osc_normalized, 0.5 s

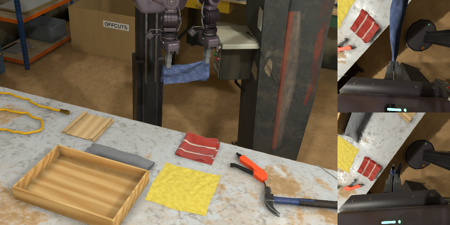R 456 -91 327, 0 0 -100, -100 1 0, 3. L 457 94 327, 0 0 -100, -100 1 0, 3. Base. Camera 2015 -689 1114, -79 31 -53, 34 94 3

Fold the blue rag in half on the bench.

[-0.001, 0.005, 0.001, 0.000, 0.000, 0.000, 0.92, -0.001, 0.005, 0.000, 0.000, 0.000, 0.000, 0.92, 0.623, 0.202, -0.423]
